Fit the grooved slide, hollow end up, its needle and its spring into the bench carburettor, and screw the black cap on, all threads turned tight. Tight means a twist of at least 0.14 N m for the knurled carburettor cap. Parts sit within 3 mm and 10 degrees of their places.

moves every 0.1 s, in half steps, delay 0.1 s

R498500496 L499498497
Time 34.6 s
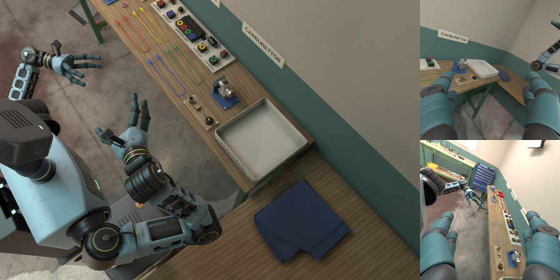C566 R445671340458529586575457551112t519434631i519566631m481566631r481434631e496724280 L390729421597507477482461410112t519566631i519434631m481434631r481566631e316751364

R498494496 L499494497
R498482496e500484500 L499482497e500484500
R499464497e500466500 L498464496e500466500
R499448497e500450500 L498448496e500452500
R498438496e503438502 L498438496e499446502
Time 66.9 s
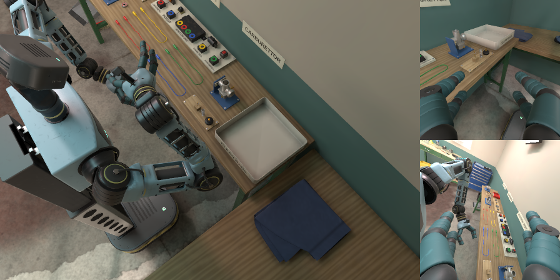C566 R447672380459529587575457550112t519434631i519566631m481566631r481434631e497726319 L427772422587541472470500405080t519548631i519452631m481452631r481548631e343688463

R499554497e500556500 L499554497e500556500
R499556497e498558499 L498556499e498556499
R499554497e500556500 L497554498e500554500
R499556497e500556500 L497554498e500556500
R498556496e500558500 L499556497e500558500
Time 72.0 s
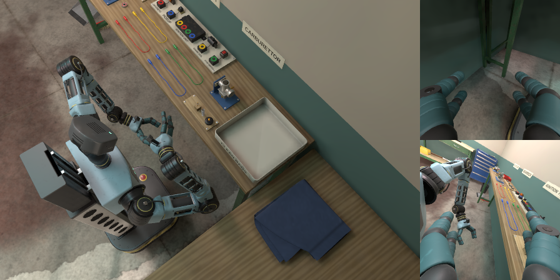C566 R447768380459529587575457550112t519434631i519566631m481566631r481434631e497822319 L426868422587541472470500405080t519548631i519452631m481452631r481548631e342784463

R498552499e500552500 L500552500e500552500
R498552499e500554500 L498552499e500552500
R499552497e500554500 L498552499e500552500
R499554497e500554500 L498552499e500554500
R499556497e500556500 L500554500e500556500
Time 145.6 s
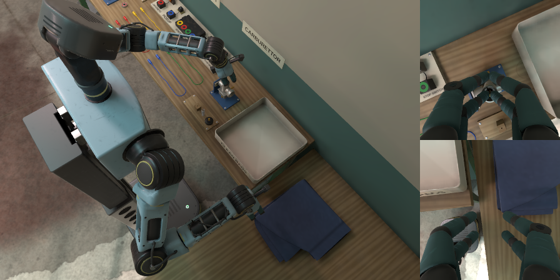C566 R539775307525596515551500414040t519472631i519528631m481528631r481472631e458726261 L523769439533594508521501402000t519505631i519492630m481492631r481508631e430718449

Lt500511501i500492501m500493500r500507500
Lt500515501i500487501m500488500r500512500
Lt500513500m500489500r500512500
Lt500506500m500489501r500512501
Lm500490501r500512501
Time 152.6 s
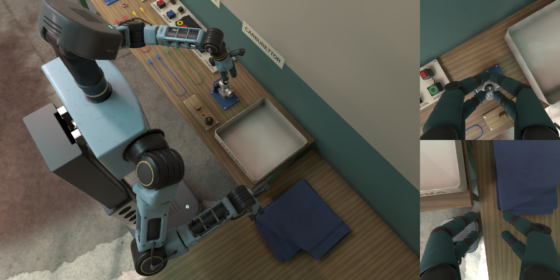C566 R539775307525596515551500414040t519472631i519528631m481528631r481472631e458726261 L523760438533594504511500401000t519506630i519493630m481487631r481513631e430715451

L496510499
L497512501
L497514501
L498514499
L497514498
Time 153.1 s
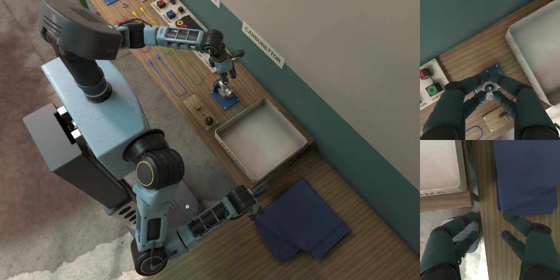C566 R539775307525596515551500414040t519472631i519528631m481528631r481472631e458726261 L523762438533594504511500401000t519506630i519493630m481487631r481513631e430716451

L497514498
L496514499
L497514501
L497512501
L497512501
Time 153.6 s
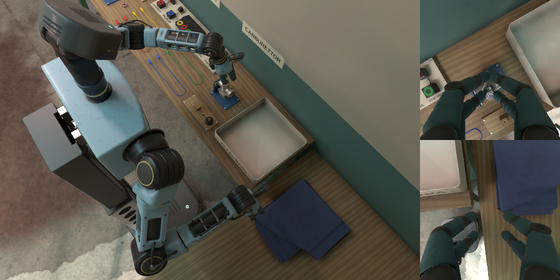C566 R539775307525596515551500414040t519472631i519528631m481528631r481472631e458726261 L523765438533594504511500401000t519506630i519493630m481487631r481513631e429717451

L497512501
L497512501
hold
L498504499
hold
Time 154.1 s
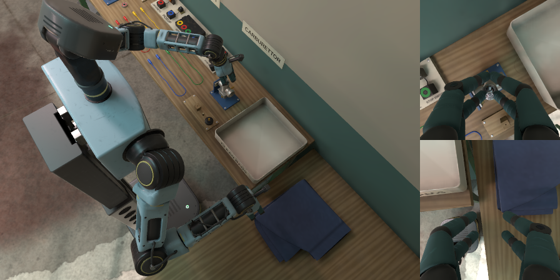C566 R539775307525596515551500414040t519472631i519528631m481528631r481472631e458726261 L523768438533594504511500401000t519506630i519493630m481487631r481513631e429718450

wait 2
Lt500499499i500503499m500505498
Lt500505500i500496500m500500499r500500499
Lt500516501i500485501m500491500r500509500
Lt500521501i500479501m500486500r500515500
Lt500517500m500487500
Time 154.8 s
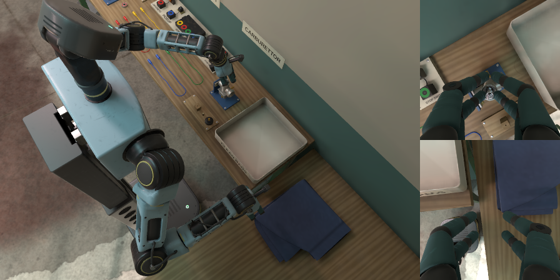C566 R539775307525596515551500414040t519472631i519528631m481528631r481472631e458726261 L523768438533594504511500401022t519520631i519481631m481480631r481520631e429718450

Lm500492500
hold
Lt500501500i500499500
L497496501t500499500
L497480501t500499500
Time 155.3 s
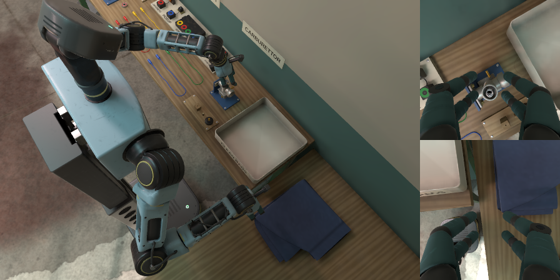C566 R539775307525596515551500414040t519472631i519528631m481528631r481472631e458726261 L523768438533594504511500401041t519529631i519472631m481472631r481528631e429718450

L495466497497496501500
L489456488491478503500
L481458475484456506500
L472472462480436508500
L468488455476424511500e506526473
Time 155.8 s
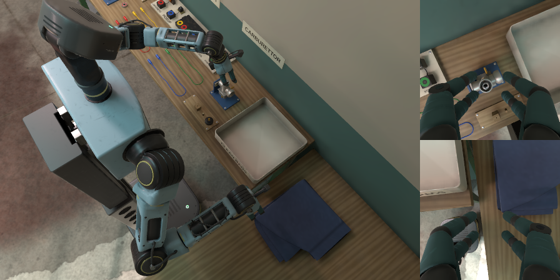C566 R539775307525596515551500414040t519472631i519528631m481528631r481472631e458726261 L520760434529596503536492407040t519528631i519472631m481472631r481528631e430717450

L468498450475418512500
L467502449475416512500
L466502451478414512500
L467502452479414513500e508512481
L466504451481414514500e510500492
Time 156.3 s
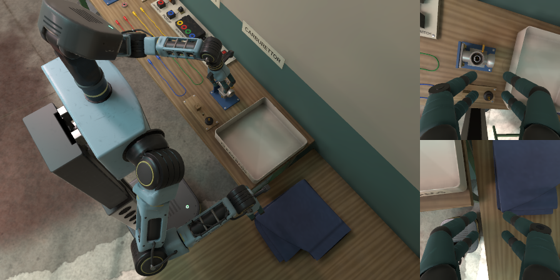C566 R539775307525596515551500414040t519472631i519528631m481528631r481472631e458726261 L514761424521598502580484442040t519528631i519472631m481472631r481528631e430723444

L466508451484414513500e512492501
L466514451487412513500e512490503
L466522451487412513500e509498497
L466532451488412514500e507504490
L466544451488412514500e503514481
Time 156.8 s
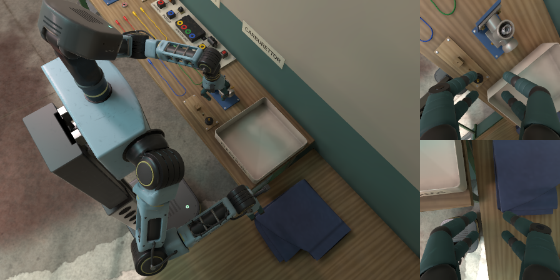C566 R539775307525596515551500414040t519472631i519528631m481528631r481472631e458726261 L506765413509600501599491509040t519528631i519472631m481472631r481528631e432722443

L467566452491412513500e499522473
L468582455494418513500e496524473
L472588462495432511500e494524472
L477584473497450508500
L487568484499470504500
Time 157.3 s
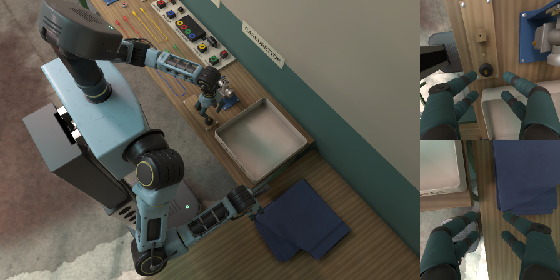C566 R539775307525596515551500414040t519472631i519528631m481528631r481472631e458726261 L501782405500600500583500556040t519528631i519472631m481472631r481528631e432727438

L491552492
L497530498
hold
hold
hold
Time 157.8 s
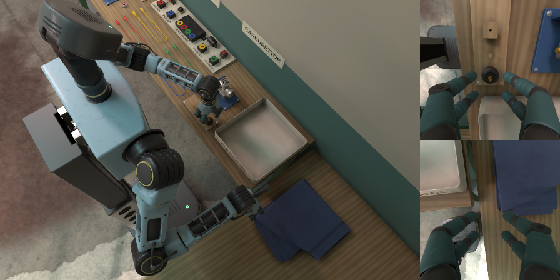C566 R539775307525596515551500414040t519472631i519528631m481528631r481472631e458726261 L501787404500600500580500559040t519528631i519472631m481472631r481528631e431729436

L497500501t500499500i500502500m500501500r500499500
L497512501t500498500i500504500m500503500r500496500
L497526501t500495499i500509498m500509498r500491498
L497536501t500498500i500503500m500503500r500497500
L497540501i500499500m500499500r500501500
L497538501t500501501m500497501r500503501
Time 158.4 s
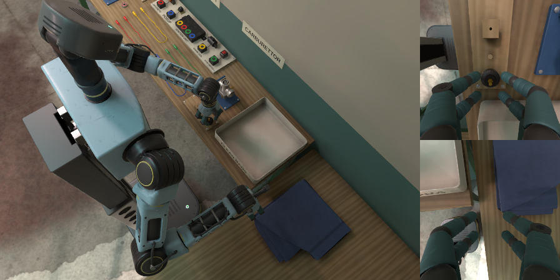C566 R539775307525596515551500414040t519472631i519528631m481528631r481472631e458726261 L501793404500600500580500559032t519525631i519477631m481477630r481523630e431729435

L497534501
L497522501
hold
hold
hold
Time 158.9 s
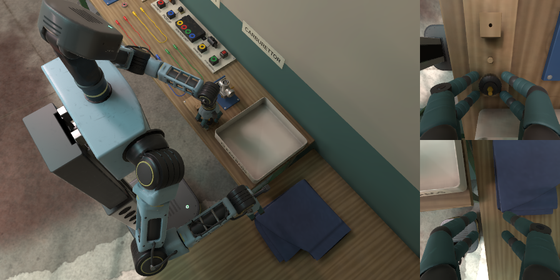C566 R539775307525596515551500414040t519472631i519528631m481528631r481472631e458726261 L500797404500600500581500559034t519525631i519475631m481475631r481525631e431730433

hold
Lt500494500i500505500m500505500r500495500
hold
Lt500494500m500505500r500495500
Lt500495500i500505500m500505500r500495500
Li500504500m500505500r500495500
Lt500497499m500503499r500497499
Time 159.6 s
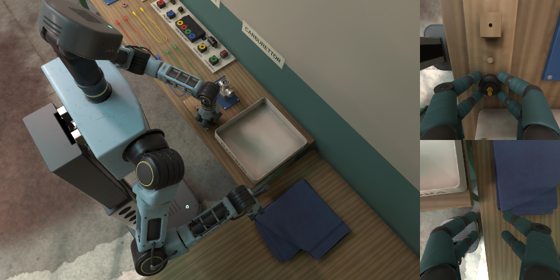C566 R539775307525596515551500414040t519472631i519528631m481528631r481472631e458726261 L500797404500600500580500559021t519518631i519481631m481481631r481519631e431730433

Lt500493497i500509497m500509497r500491497
Lt500489496i500516494m500516494r500484494
Lt500489496i500517493m500517493r500484494
Lt500490496m500517493r500484493
Lm500516494r500485494
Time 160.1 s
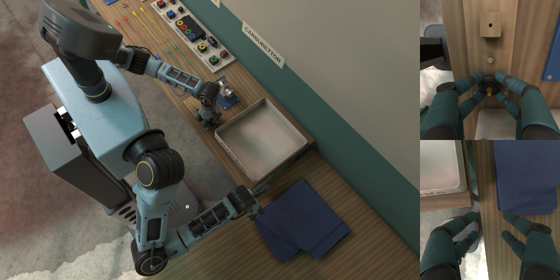C566 R539775307525596515551500414040t519472631i519528631m481528631r481472631e458726261 L501797404500600500580500559016t519515630i519483630m481484630r481516630e431730433

Lt500492496i500514494m500514494r500486494
L497490501t499492497
L497474501
L497452501t499490497i500517493m500516493r500484493
L497432501t500490496m500517493r500483493
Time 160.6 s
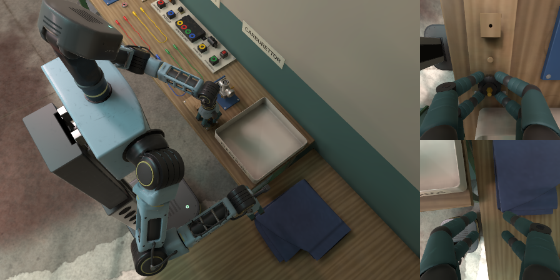C566 R539775307525596515551500414040t519472631i519528631m481528631r481472631e458726261 L500794404500600500580500559015t519515630i519483630m481484630r481516630e431730435

L501414506500486500500
L507402514500464500500e512480522
L511398527500440500500e518472527
L517400535499422502500e524460533
L522412546499412502500e524460528
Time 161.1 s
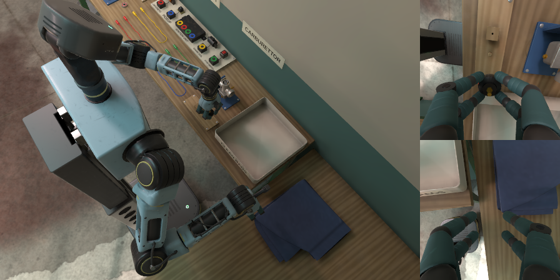C566 R539775307525596515551500414040t519472631i519528631m481528631r481472631e458727261 L502776407500600500565500576015t519514630i519483630m481484630r481516630e433725440

L529430558499408502500e524458528
L536450569500408500500e521466519
L542466578500408500500
L545478585500408500500
L547486589500406500500
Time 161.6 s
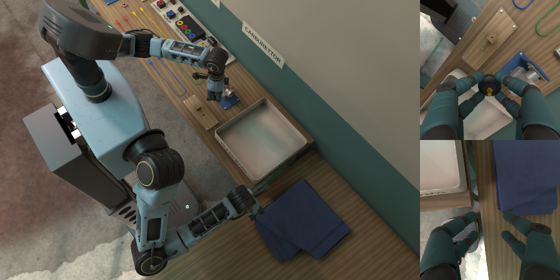C566 R539775307525596515551500414040t519472631i519528631m481528631r481472631e458726261 L510764422500600499498501600015t519514630i519483630m481484630r481516630e438718443

L543492586501410498500
L542498578501418498500
L531510562503430499500
L519522539501448498500
L507524522501466498500
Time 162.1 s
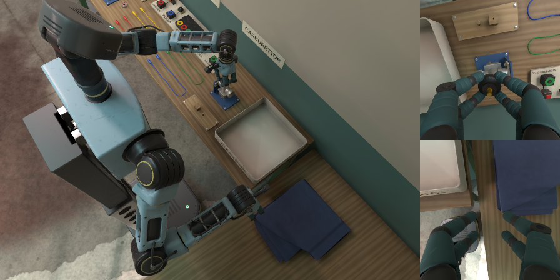C566 R539775307525596515551500414040t519472631i519528631m481528631r481472631e458726261 L519764437499600499444500583015t519514630i519483630m481484630r481516630e443715442

L502518508501482498500
hold
hold
hold
hold
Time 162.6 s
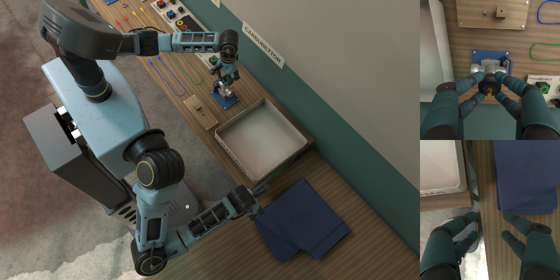C566 R539775307525596515551500414040t519472631i519528631m481528631r481472631e458726261 L519767438500600500438500578015t519514630i519483630m481484630r481516630e443716441

L497502501
L494506501
L494510501
L494512501
L497512501t499491497i501517493m501517493r501483493
L497512501
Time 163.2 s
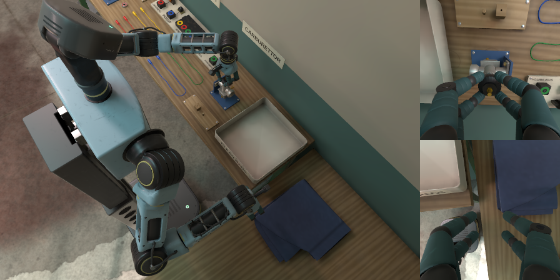C566 R539775307525596515551500414040t519472631i519528631m481528631r481472631e458726261 L519769438500600500438500578015t519514630i519483630m481484630r481516630e442716441

L498512499
L497512501
L497512501
hold
hold
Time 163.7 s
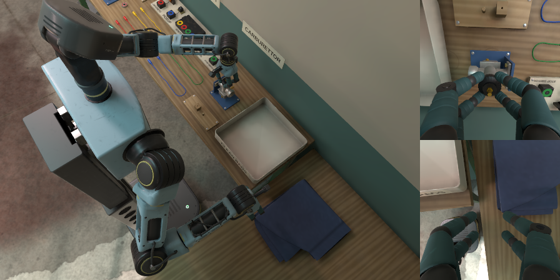C566 R539775307525596515551500414040t519472631i519528631m481528631r481472631e458726261 L519771438500600500438500579015t519515630i519483630m481484630r481516630e442717440

L497502501
Lt499491497i501517493m501516493r501483493
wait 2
L497502501500520500500
L497502501500550500500
L497502501500584500500i501516493m501515494r501484493
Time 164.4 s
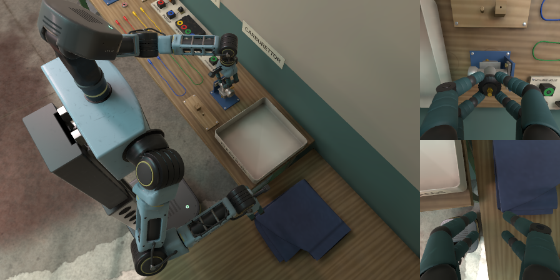C566 R539775307525596515551500414040t519472631i519528631m481528631r481472631e458726261 L519771438500600500447500584015t519515630i519484630m481484630r481516630e442716441

L497502501500610500500
L497502501500626500500
L497502501500632500500i501516494m501516494r501483493
L497502501500634500500i501516494m501516494r501483493
L499502502500634500500i501517493m501516493r501483492
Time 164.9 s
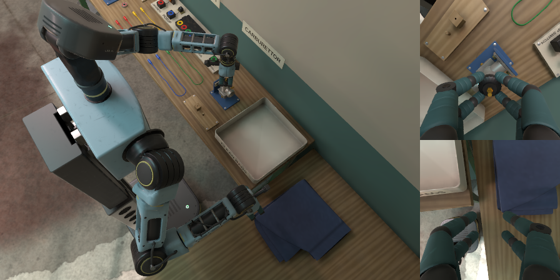C566 R539775307525596515551500414040t519472631i519528631m481528631r481472631e458726261 L519771438500600500538500592015t519515630i519484630m481484630r481516630e443713444

L499502502500634500500e504488508
L499502502500634500500
L499502502500634500500
L499500502498634499500i501517493m501516493r501483493
L497500501498634499500
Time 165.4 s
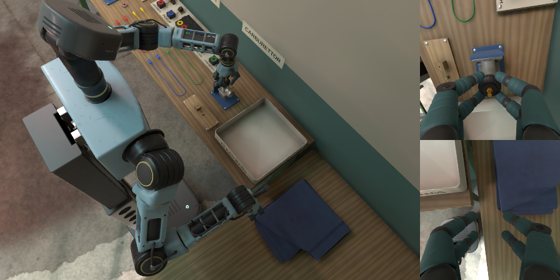C566 R539775307525596515551500414040t519472631i519528631m481528631r481472631e458727261 L519772438500600500595500531015t519515630i519484630m481484630r481516630e443710446

L497502501500634500500
L497502501500634500500
L497502501500634500500
L497502501498634499500
L497500501498634499500
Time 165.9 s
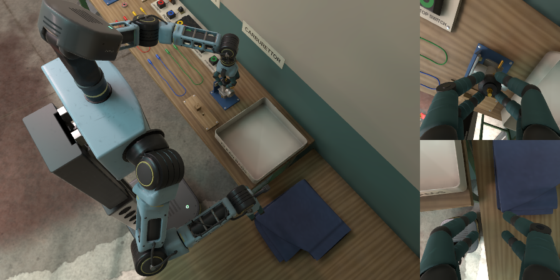C566 R539775307525596515551500414040t519472631i519528631m481528631r481472631e458727261 L519772438500600500579500439015t519515630i519484630m481484630r481516630e444706448

L497500501498634499500
L497502501500634500500
L497502501500634500500
L497502501500634500500
L497502501498634499500e502496501
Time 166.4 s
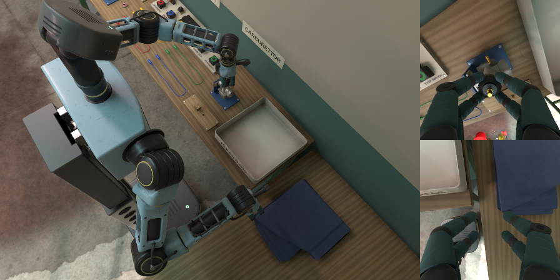C566 R539775307525596515551500414040t519472631i519528631m481528631r481472631e458726261 L519772438500600500495500400015t519515630i519484630m481484630r481516630e445703449

L497500501498632499500
L497502501498626499500
L497502501500616500500
L497502501500588500500
L497500501500552500500
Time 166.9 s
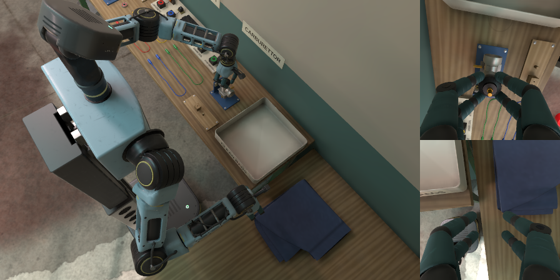C566 R539775307525596515551500414040t519472631i519528631m481528631r481472631e458726261 L519772438500600500421500439015t519515630i519484630m481484630r481516630e445702449

hold
hold
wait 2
Lt500493498i501512495m501511496r501487495
Lt500498499i500504499m500503499r500496499
Lt500501500i500499500m500499500r500501500
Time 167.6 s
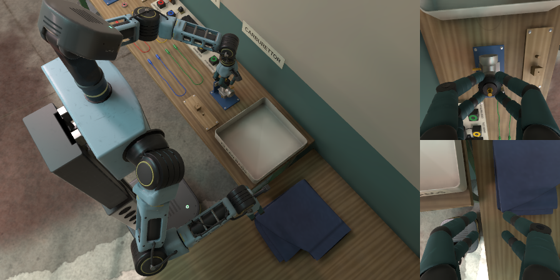C566 R539775307525596515551500414040t519472631i519528631m481528631r481472631e458726261 L519772438500600500415500447017t519516630i519483630m481484630r481517630e445701450

Lt500503500i500497500m500497500r500503500
Lt500506500i500495500m500495500r500505500
Lt500508500i500493500m500493500r500506500
Li500495501m500494501
Li500498501m500497501
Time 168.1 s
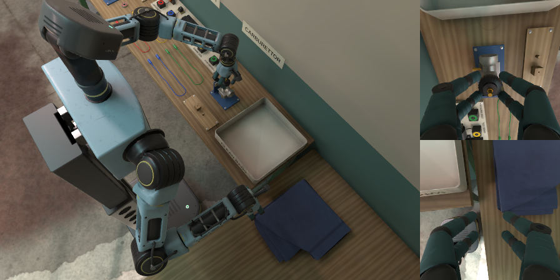C566 R539775307525596515551500414040t519472631i519528631m481528631r481472631e458726261 L519772438500600500415500447031t519524631i519476630m481477630r481523630e445701449

L498500499500492500500t500500501r500501501
L497500501500462500500
L497500501500426500500
L497500501500394500500
L497500501500374500500
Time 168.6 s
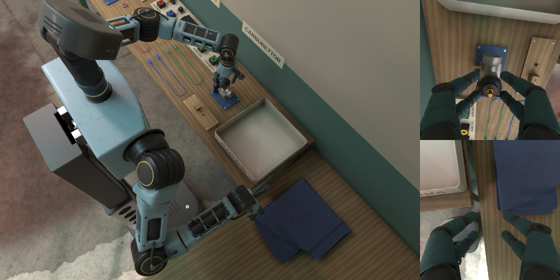C566 R539775307525596515551500414040t519472631i519528631m481528631r481472631e458726261 L519772438500600499446499416032t519524632i519476631m481476631r481524631e445702449

L497500501500364500500
L497500501500360500500
L497500501500358500500
L497500501500358500500e498518492
L496500499502358501500
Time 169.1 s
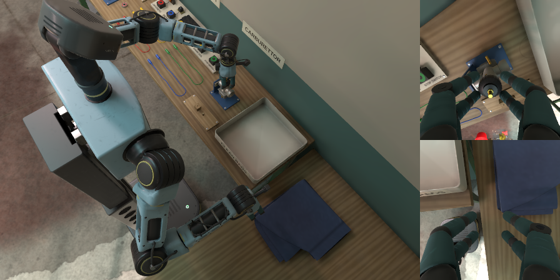C566 R539775307525596515551500414040t519472631i519528631m481528631r481472631e458726261 L519772438500600499533499406032t519524632i519476631m481476631r481524631e444705448

L496500499502358501500
L496500499500358500500
L497500501500358500500
L497498501500358500500
L498498499502358501500
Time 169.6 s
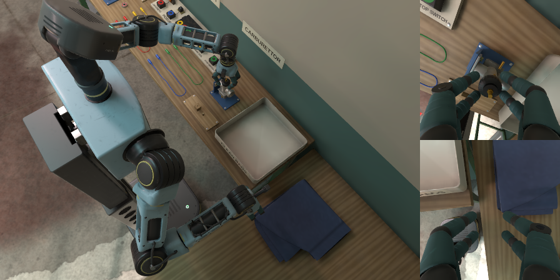C566 R539775307525596515551500414040t519472631i519528631m481528631r481472631e458726261 L519772438500600499600500490032t519524632i519476631m481476631r481524631e443708447

L498498499502358501500
L498500499500358500500e498522484
L497500501500358500500
L497500501500358500500
L496500499500356500500
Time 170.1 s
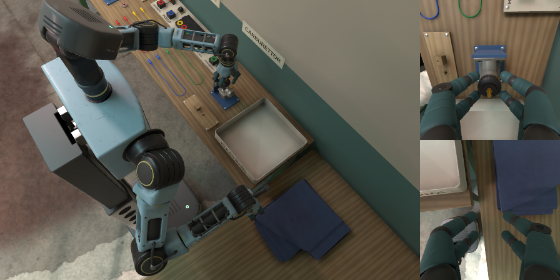C566 R539775307525596515551500414040t519472631i519528631m481528631r481472631e458726261 L519772438500600499568500574032t519524632i519476631m481476631r481524631e443712444

L497500501500356500500
L497498501500358500500
L497498501500360500500
L497500498500370500500
L497498501500390500500
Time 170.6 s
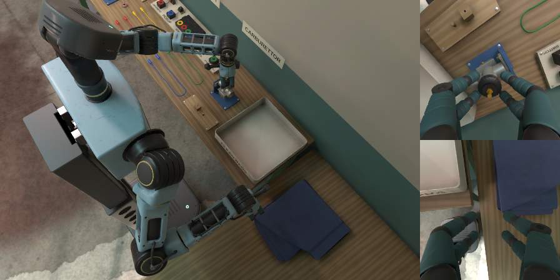C566 R539775307525596515551500414040t519472631i519528631m481528631r481472631e458726261 L519772438500600500473500596032t519524632i519476631m481476631r481524631e442715442

L497500501499428502500
L497498501500462500500
hold
hold
L497500501500500500500
